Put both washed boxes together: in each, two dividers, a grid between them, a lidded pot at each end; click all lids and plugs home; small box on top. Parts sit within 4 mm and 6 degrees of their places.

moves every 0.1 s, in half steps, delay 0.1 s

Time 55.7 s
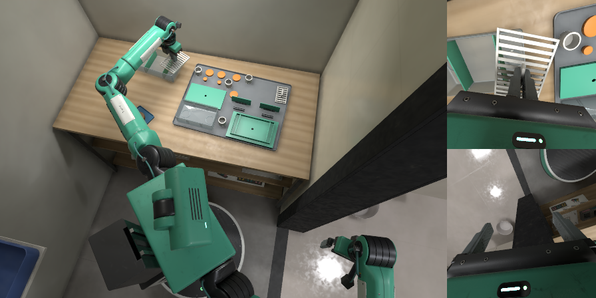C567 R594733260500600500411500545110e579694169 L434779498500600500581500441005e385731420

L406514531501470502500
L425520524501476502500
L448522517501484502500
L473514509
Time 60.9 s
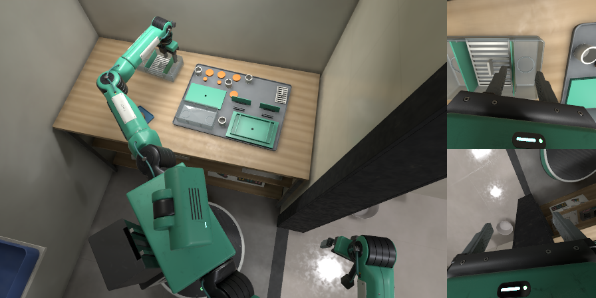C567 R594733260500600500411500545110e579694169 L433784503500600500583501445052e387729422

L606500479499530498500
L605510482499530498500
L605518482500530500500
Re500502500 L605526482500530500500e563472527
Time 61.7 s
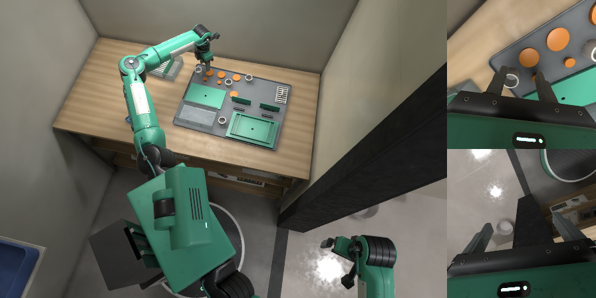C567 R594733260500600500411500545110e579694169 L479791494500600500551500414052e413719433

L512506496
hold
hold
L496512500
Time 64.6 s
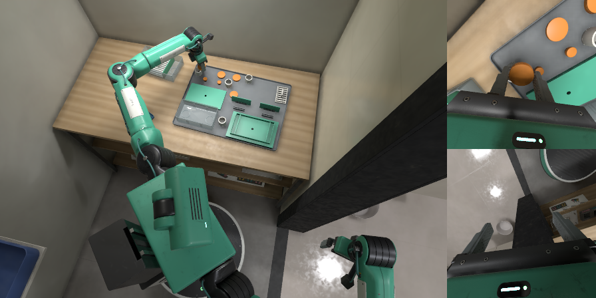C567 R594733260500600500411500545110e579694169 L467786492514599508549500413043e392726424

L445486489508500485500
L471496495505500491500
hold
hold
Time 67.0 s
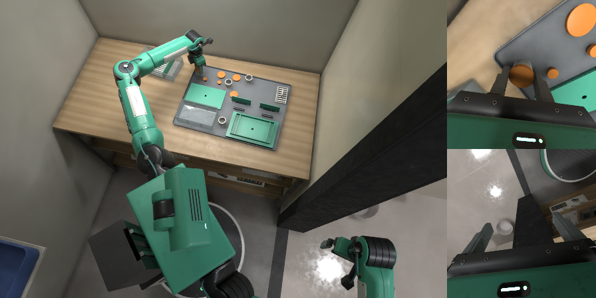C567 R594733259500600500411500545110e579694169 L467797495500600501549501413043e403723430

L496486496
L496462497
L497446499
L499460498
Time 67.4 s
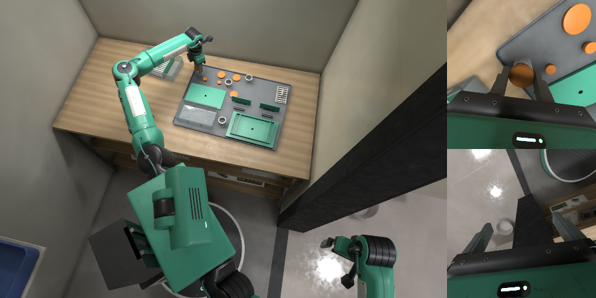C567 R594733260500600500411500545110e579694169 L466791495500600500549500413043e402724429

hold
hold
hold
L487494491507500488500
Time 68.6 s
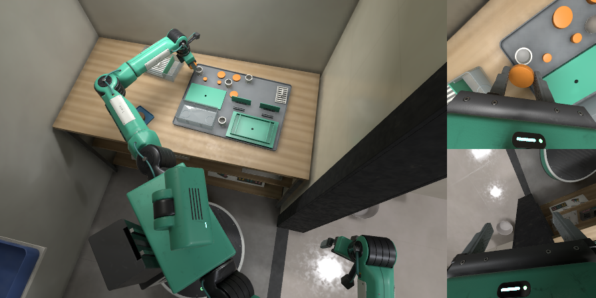C567 R594733260500600500411500545110e579694169 L461784491521597512549500413043e384731419

L518500500498500505500
L538502504494500510500
L560504508490500516500
L572510511488500521500
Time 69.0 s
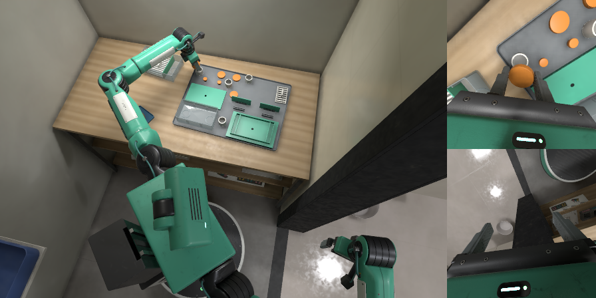C567 R594733260500600500411500545110e579694169 L466785492516598509549500413043e388728422

L571532507489500523500
L559552506490500521500e605468540
L533566504493500512500
L510564502
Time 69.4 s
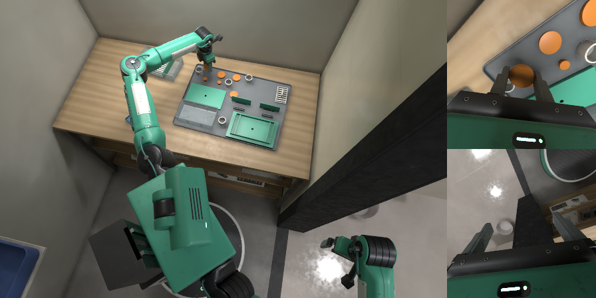C567 R594733260500600500411500545110e579694169 L481795494500600500549500413043e414720433

L496554497
L497536499
L500518500
L499508498500500500510
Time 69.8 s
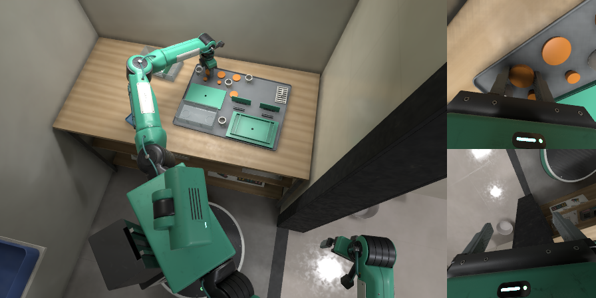C567 R594733260500600500411500545110e579694169 L480803494500600500549500413043e415721434

L499504498500500500509
hold
hold
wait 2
L500504500502500499460
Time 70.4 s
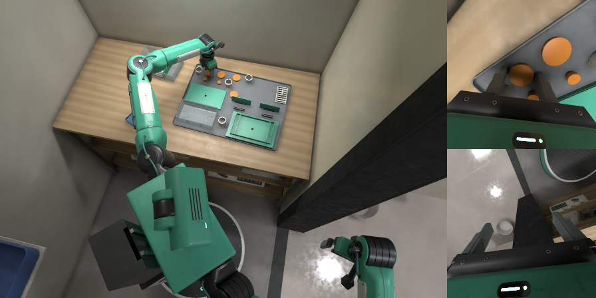C567 R594733260500600500411500545110e579694169 L481803494500600500549500413052e416721434

L500502500502500499460
L498502501500500500490
L497502499500500500490
L499492498502500499490
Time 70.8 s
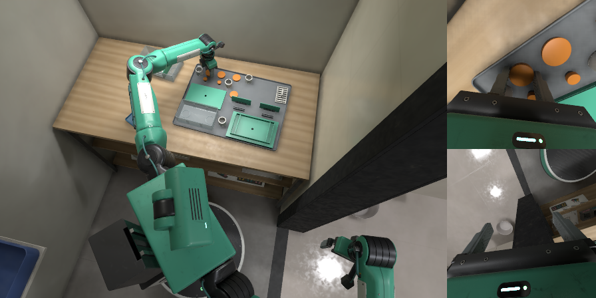C567 R594733260500600500411500545110e579694169 L481803494500600500549500413043e416721434

L499472498
L499454498500500500500
L498448496
L497458499
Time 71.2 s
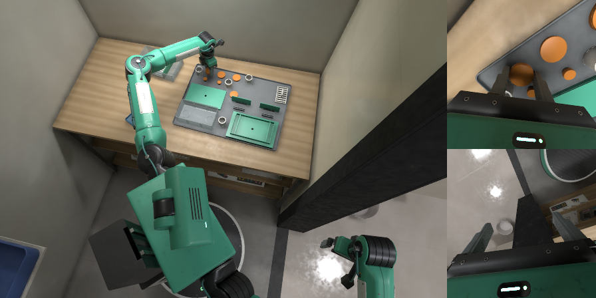C567 R594733260500600500411500545110e579694169 L481796494500600500549500413043e413720433

L497480499
hold
hold
hold
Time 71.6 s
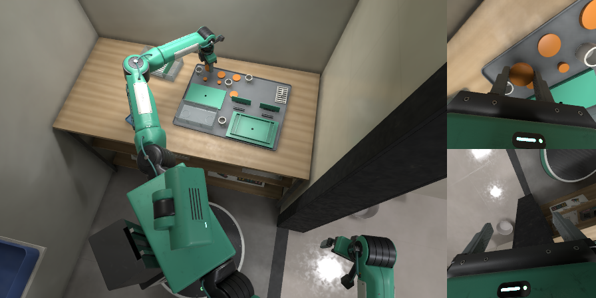C567 R594733260500600500411500545110e579694169 L481792494500600500549500413043e413720433

L478488495504500494500
L454474492508500485500
L429468488512500479500
L422470487513500476500
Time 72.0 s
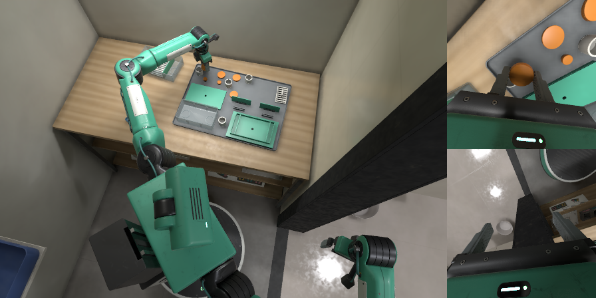C567 R594733260500600500411500545110e579694169 L472788493509599506549501413043e398724428

L434478488512500479500
L451486491508500485500
L473494495505500491500
hold
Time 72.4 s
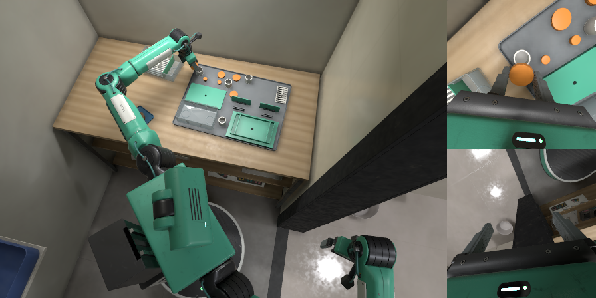C567 R594733260500600500411500545110e579694169 L461784491521597512549500413043e385730420

hold
hold
L506518504
L515536508
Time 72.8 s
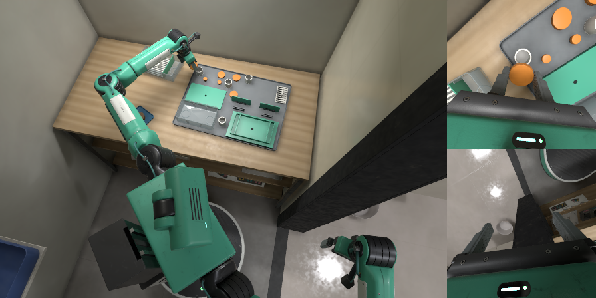C567 R594733260500600500411500545110e579694169 L462785492521597512549500413043e385730420

L521542510
L518536509
L512526505
L506514504
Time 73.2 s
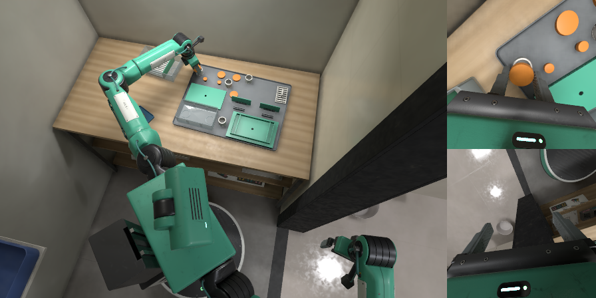C567 R594733260500600500411500545110e579694169 L465793494521597512549500413043e388728422

L506506504
L508504503499500503500
L507504501495500512500
L503506501488500521500
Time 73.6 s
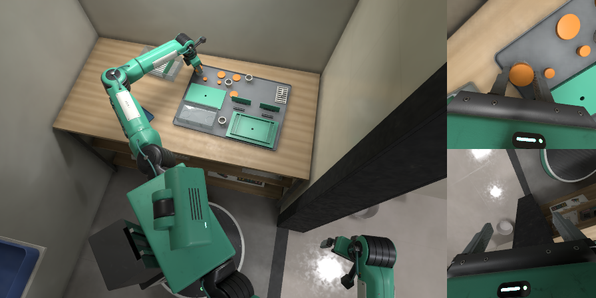C567 R594733260500600500411500545110e579694169 L467794495519597511549500413043e391727424

L501510502485500528500
L500514500485500528500
L498520501491500518500
L496526502497500508500
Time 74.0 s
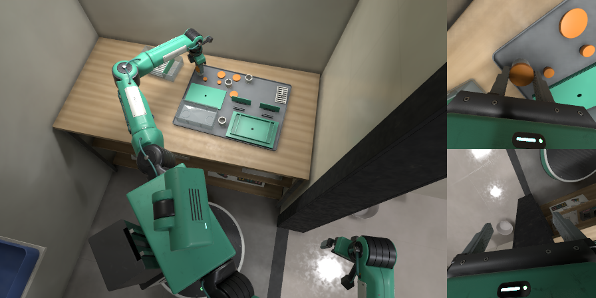C567 R594733260500600500411500545110e579694169 L468795495501600500549499413043e404723430

L494530501
L497528499
L496526497
L496520497
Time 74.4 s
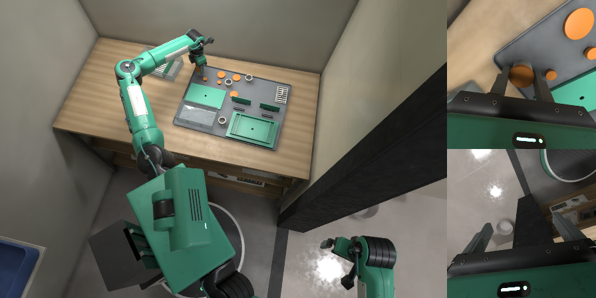C567 R594733259500600500411500545110e579694169 L468797495500600500549500413043e404723430

L496504497
L496484497
L498460496
L498446496
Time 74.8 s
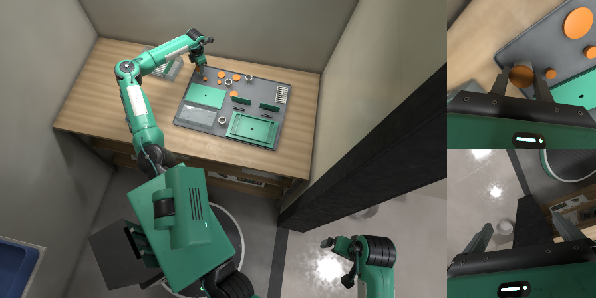C567 R594733260500600500411500545110e579694169 L468793495500600500549500413043e403723430

L498462496
hold
hold
hold
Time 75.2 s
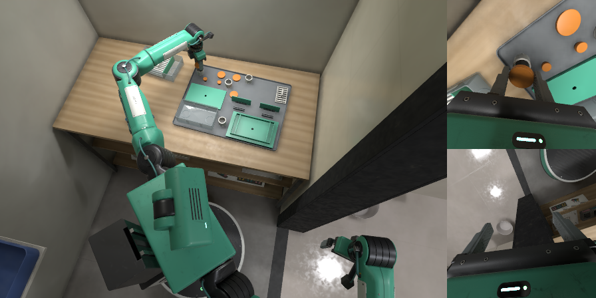C567 R594733260500600500411500545110e579694169 L468788495500600500549500413043e403723429

L488492493507500488500
L476484487514500475500
L469482482517500471500
L474484484514500475500
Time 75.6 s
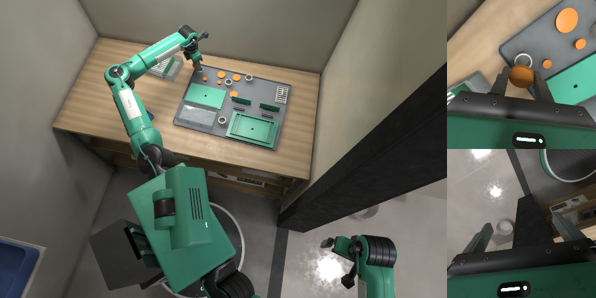C567 R594733260500600500411500545110e579694169 L464786493511599507549500413043e395725426

L487490491510500484500
hold
L499500498499500498500
hold
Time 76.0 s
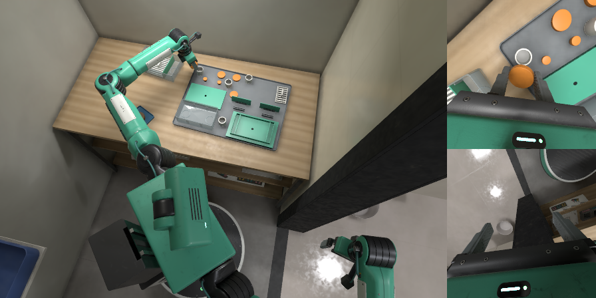C567 R594733260500600500411500545110e579694169 L462784492521597512549500413043e385729420

hold
L518500500498500505500
L539502503495500512500
L561504506490500516500
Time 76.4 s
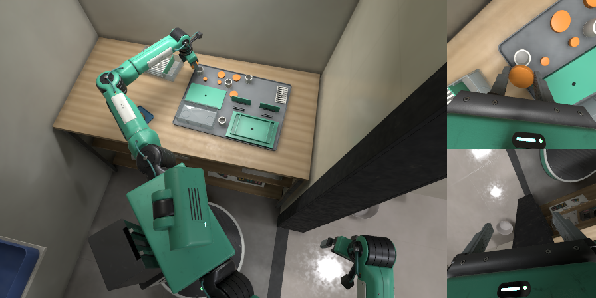C567 R594733260500600500411500545110e579694169 L465784492519598510549500413043e386729421

L570512506489500519500
L567532505488500521500e602464543
L553554503488500521500e599472538
L529562504494500514500e566486521
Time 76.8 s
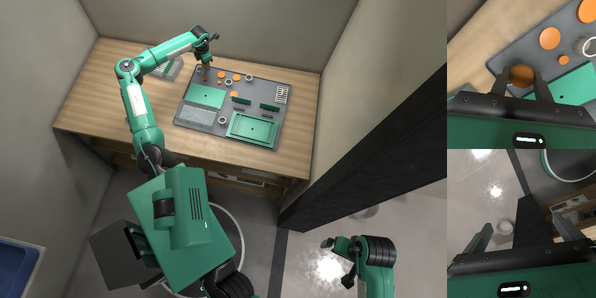C567 R594733260500600500411500545110e579694169 L480791494502600501549500413043e410720432

L507566501
L497552499
L498536496
L501518497
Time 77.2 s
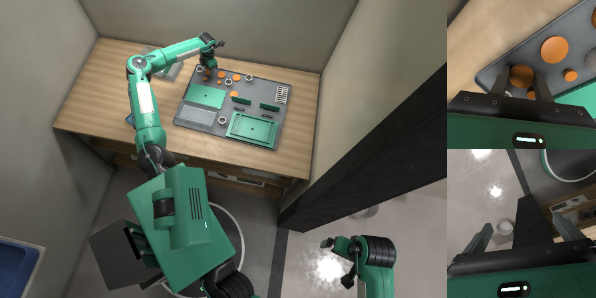C567 R594733260500600500411500545110e579694169 L481802494500600500549500413043e415722434

L500506500500500500510
L499502498500500500509
hold
hold
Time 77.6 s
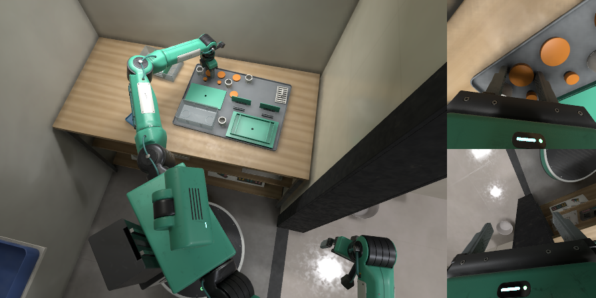C567 R594733260500600500411500545110e579694169 L481803494499600500549500413052e416722434

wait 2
L497502499502500499460
L497502499502500499460
L497502499500500500490
L500502500500500500490
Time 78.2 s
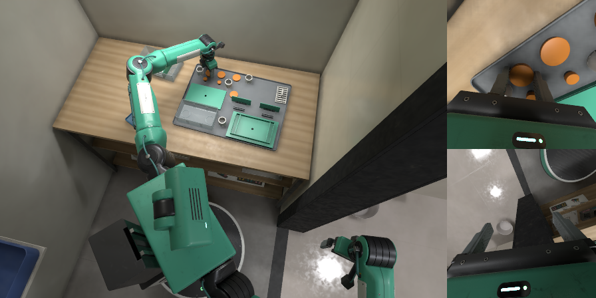C567 R594733260500600500411500545110e579694169 L481803494500600500549500413042e415722434

L500492500500500500490
L499472498
L495448498504500494500
L486428498508500485500
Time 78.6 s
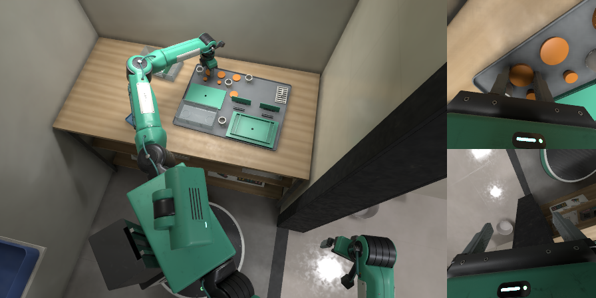C567 R594733260500600500411500545110e579694169 L481801494500600500549500413042e414721433

L462436499512500479500
L433470500513500476500
L428504500512500479500
L448520499508500485500
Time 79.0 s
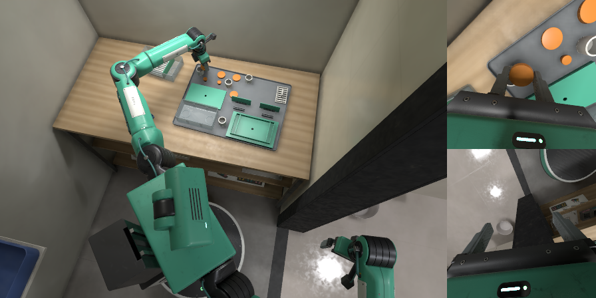C567 R594733260500600500411500545110e579694169 L471789494516598509549500413042e393726425

L472518498505500491500
L490510498
hold
L497500499
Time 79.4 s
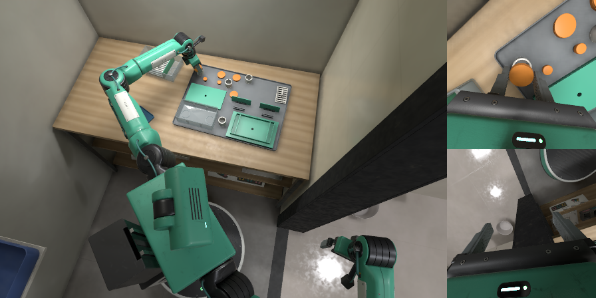C567 R594733260500600500411500545110e579694169 L466792494521597512549500413042e389728423

hold
hold
L502504499
L504506500
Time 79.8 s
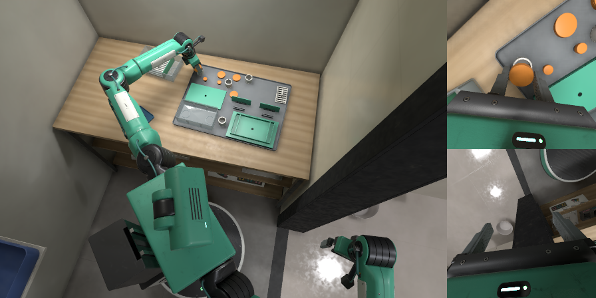C567 R594733260500600500411500545110e579694169 L466792494521597512549500413042e389728423

L505508502
L505510502
L504508500
L504504500
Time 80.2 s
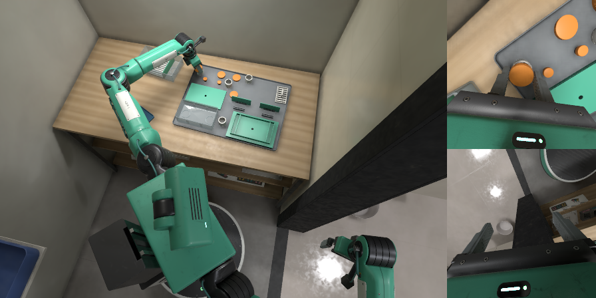C567 R594733260500600500411500545110e579694169 L467794495521597512549500413042e391727424

L505500502
L505500502
hold
hold
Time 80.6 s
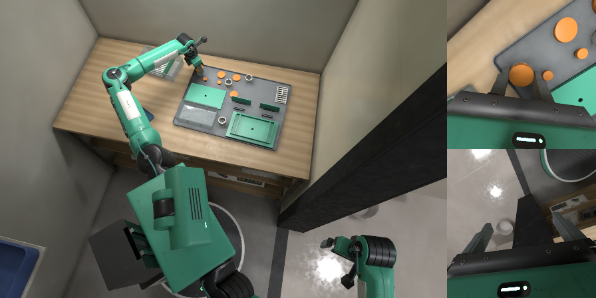C567 R594733260500600500411500545110e579694169 L469794495521597511549500413042e392727424

hold
L500500500497500508500
L500502500494500514500
L502502499491500518500
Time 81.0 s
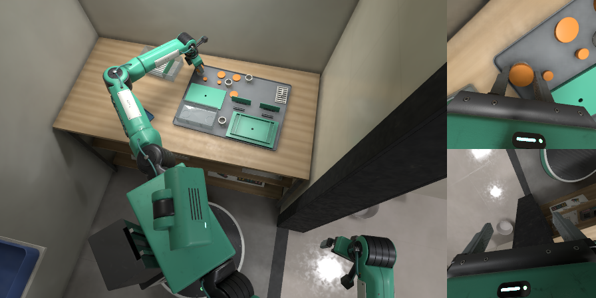C567 R594733260500600500411500545110e579694169 L469794495516598509549500413042e395726426

L499504498489500519500
L499504498490500521500
L499504498490500521500
L500502500493500512500
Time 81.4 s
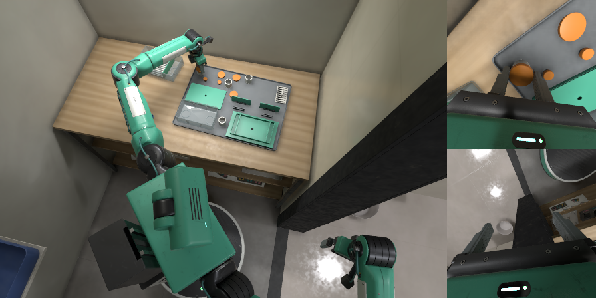C567 R594733260500600500411500545110e579694169 L469795495502600502549501413042e403723430

hold
hold
hold
hold
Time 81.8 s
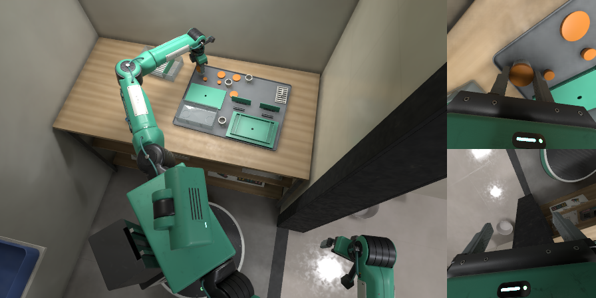C567 R594733260500600500411500545110e579694169 L469795495500600500549500413042e405723430

L499506498
L499512498
L499514498
L499518498
L499522498
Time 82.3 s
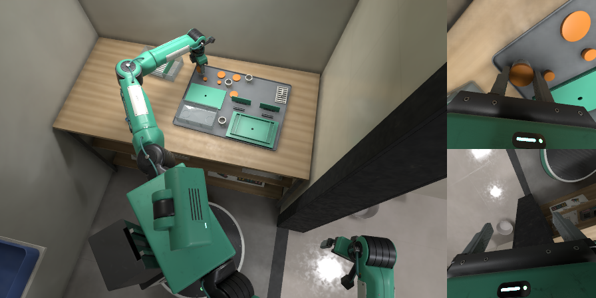C567 R594733260500600500411500545110e579694169 L469796495500600501549501413042e405723430

L497524499
hold
Le504496498
hold
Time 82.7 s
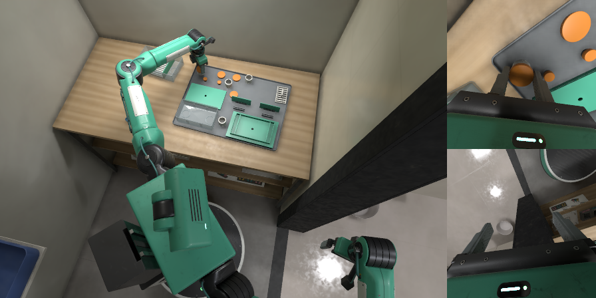C567 R594733259500600500411500545110e579694169 L469796495500600501549501413042e405723431

hold
hold
L496506497
L496486497
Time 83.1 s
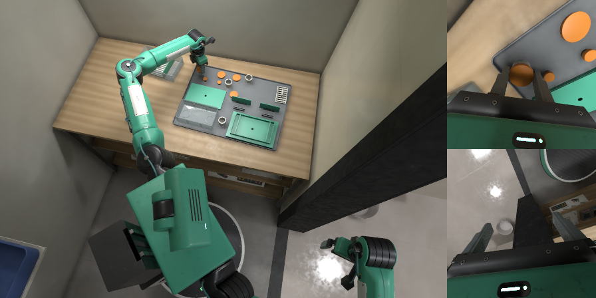C567 R594733260500600500411500545110e579694169 L469796495500600501549501413042e405722430

L497462499
L499446498
L498462496
hold
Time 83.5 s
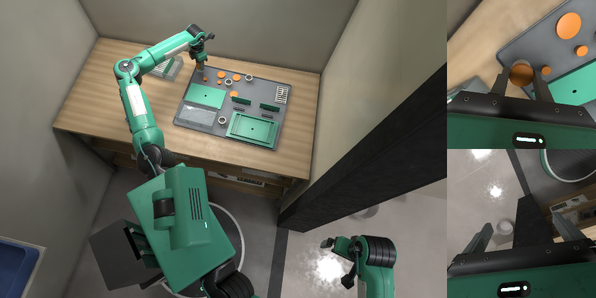C567 R594733260500600500411500545110e579694169 L469788495500600501549500413042e404722430

hold
hold
L499498498
L496496500
L478482504500506500500
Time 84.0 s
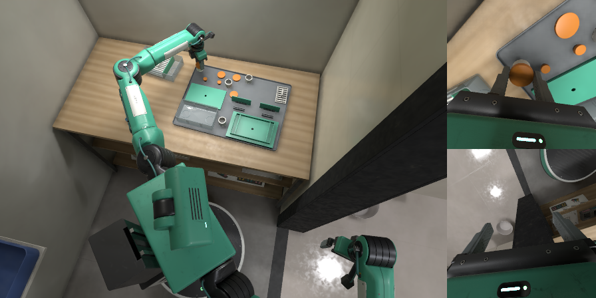C567 R594733260500600500411500545110e579694169 L469788495500600500549500413042e404722430

L455464509500514500500
L431452514500522500500
L415450518500528500500
L402466519500532500500
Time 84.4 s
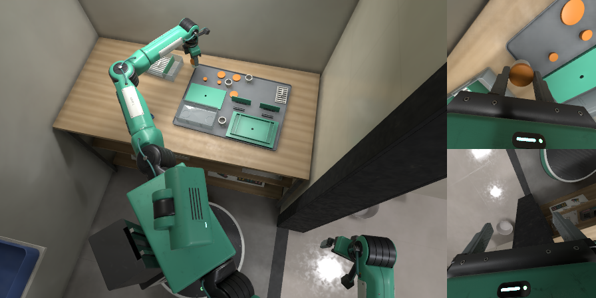C567 R594733260500600500411500545110e579694169 L458780498500600500538500407042e396724427

L395484523501534502500
L393496524501534502500
L393498524500536500500
L393500524500536500500
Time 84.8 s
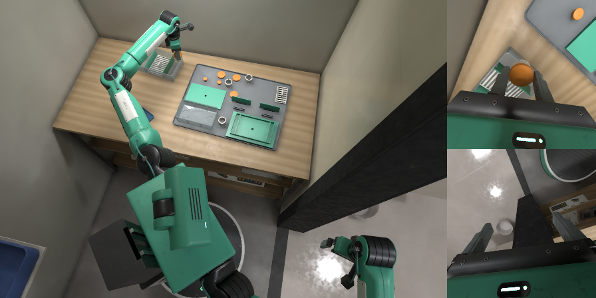C567 R594733260500600500411500545110e579694169 L436776504500600500513500401042e389727423

L393502524501534502500
L395504523501534502500e488512490
L393506522501536502500e492512493
L397510522501534502500
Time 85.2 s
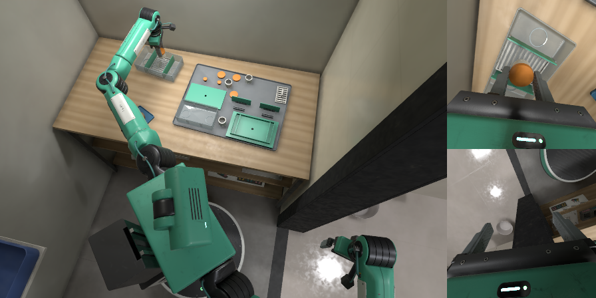C567 R594733260500600500411500545110e579694169 L413776509501600500487500401042e386730421

L399512521501534502500
L421516517501526502500
L445518511501518502500
L472512507501510502500
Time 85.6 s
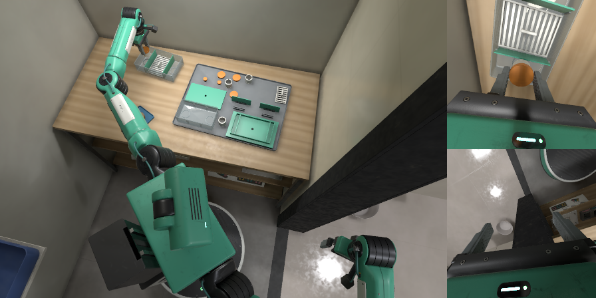C567 R594733260500600500411500545110e579694169 L394779514500600500466500406042e387729421

hold
L499500498502500499500
hold
hold
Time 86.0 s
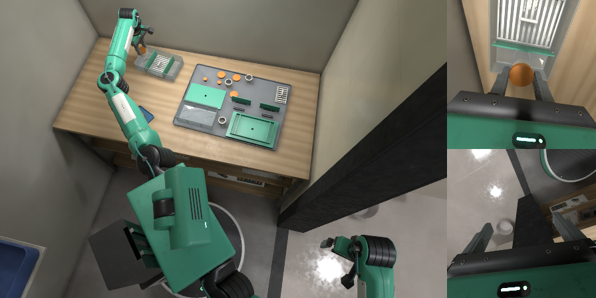C567 R594733260500600500411500545110e579694169 L392780514500600500463500407042e387729421

hold
hold
L502502499
hold
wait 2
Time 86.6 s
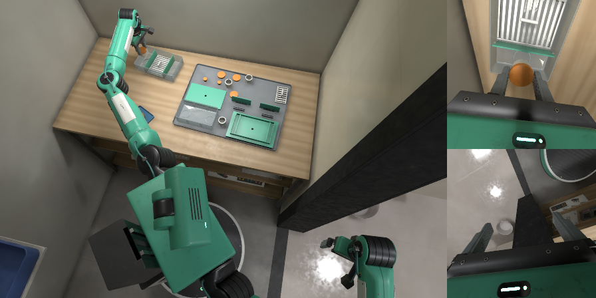C567 R594733260500600500411500545110e579694169 L392780514500600500463500407042e387729421

L498516496
L498534496
L496550497
L499554498
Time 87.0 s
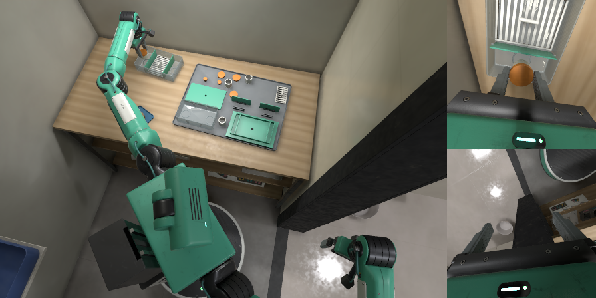C567 R594733260500600500411500545110e579694169 L392785514500600500463500407042e387729421

L499546498
L499534498
L499524498
L499516498
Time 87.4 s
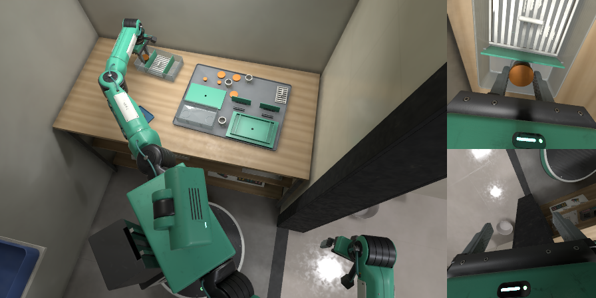C567 R594733260500600500411500545110e579694169 L392795514500600500463500407042e388729422

L499508498
hold
hold
L499502498
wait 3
L499502498500500500510
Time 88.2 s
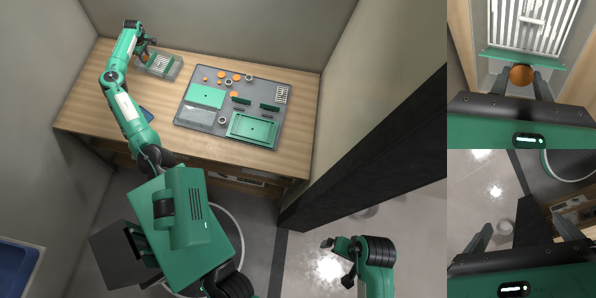C567 R594733260500600500411500545110e579694169 L392796514500600500463500407042e388729422

L499502498500500500509
L500500500
L499476498
L501448497500502500500
